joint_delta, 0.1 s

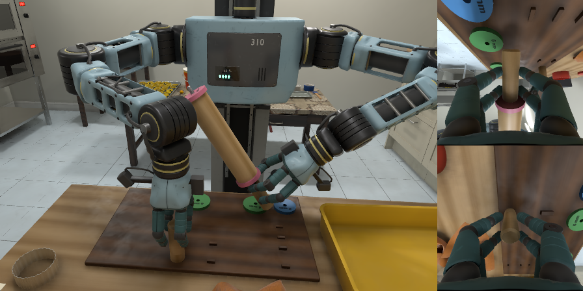R joints 86 28 -92 80 87 -85 -127, 534 -116 73, 0 0 -100, -100 1 0, 21, tips 19 -19 131, 19 18 131, -19 18 131, -19 -18 131. L joints 84 57 -102 117 -63 37 38, 408 42 93, -1 -75 -66, 100 -1 0, 20, tips 19 19 131, 19 -17 131, -19 -17 131, -19 19 131. Torso joints 634. Base. Camera 943 -13 457, -89 -6 -44, -7 100 1

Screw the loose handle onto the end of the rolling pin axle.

R500499500499500499500490t500506500i500495500m500496501r500504500 L498502503500505499495485t500474489i500542470m500543469r500456466 B500500500
